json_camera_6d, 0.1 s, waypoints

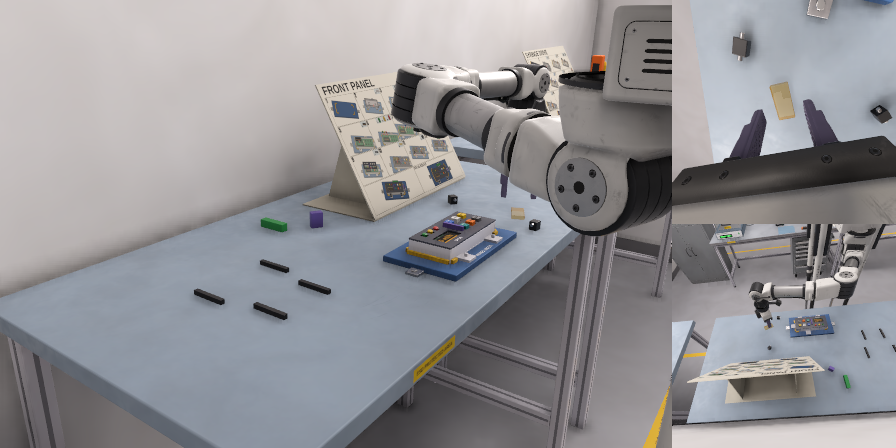R 379 -67 1268, 1 95 32, -97 -7 24, 48. Base. Camera 416, 0 -94 -34
{"arm": {"position": [0.379, -0.067, 1.268], "rotation": [-0.255, 0.314, -0.915, -0.967, -0.073, 0.244], "gripper": 0.048}, "base": [0.000, 0.000, 0.000]}

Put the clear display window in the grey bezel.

{"arm": {"position": [0.384, -0.050, 1.279], "rotation": [-0.256, 0.317, -0.913, -0.967, -0.075, 0.245], "gripper": 0.049}, "base": [0.000, 0.000, -0.001]}
